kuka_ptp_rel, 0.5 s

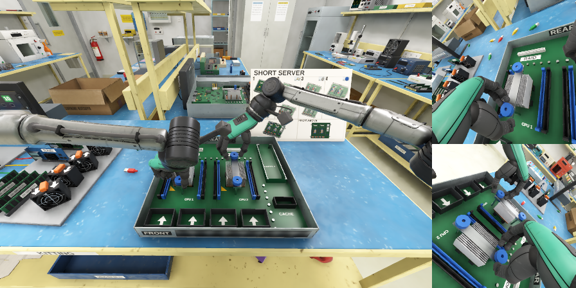R joints 99 32 -91 73 123 -71 -65, 552 -57 84, 0 0 -100, -17 99 0, 30, tips 15 24 124, 24 69 125, 6 70 125, -10 41 65, -22 39 59. L joints 111 36 -103 123 65 -100 125, 449 101 82, 0 -2 -100, -77 -64 2, 31, tips 15 -24 124, 24 -70 125, 6 -69 125, -10 -40 65, -21 -38 59. Torso joints 220. Base. Camera 159 0 432, 79 0 -61, 0 -100 0

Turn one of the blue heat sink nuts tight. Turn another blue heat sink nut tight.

R: PTP_REL {A1 0.06, A2 -22.56, A3 -0.94, A4 -34.76, A5 -0.57, A6 -32.04, A7 -46.28}
R: GRIP(30.2)
L: PTP_REL {A1 12.18, A2 -15.60, A3 -14.36, A4 -18.62, A5 32.03, A6 0.57, A7 34.17}
L: GRIP(30.4)
L: SET_little({little_x -0.2, little_y -0.9, little_z 0.6})
